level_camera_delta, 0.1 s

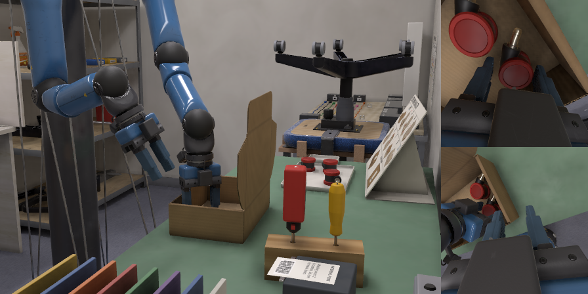R -134 306 1145, 48 88 -5, -56 26 -79, 35. L -50 445 1248, 2 100 -7, -93 0 -36, 62. Base. Camera 486, 0 22 98, 100 0 0

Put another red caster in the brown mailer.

R500500500 L500488501501499501500 B500500500
